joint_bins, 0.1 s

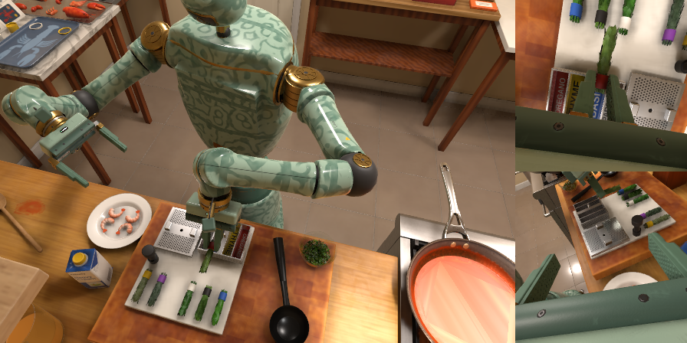R joints 68 29 -29 97 -109 100 -63, 511 -71 1160, 2 89 -46, 100 -3 -1, 110. L joints 102 48 -83 112 -141 113 39, 524 225 1053, 35 7 -93, 22 -98 1, 15. Torso joints 308. Base. Camera 754 462 1740, -54 -28 -79, -47 88 1

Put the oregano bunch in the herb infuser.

128 128 128 128 128 128 128 255 129 138 129 140 132 133 129 28 128 128 128 128
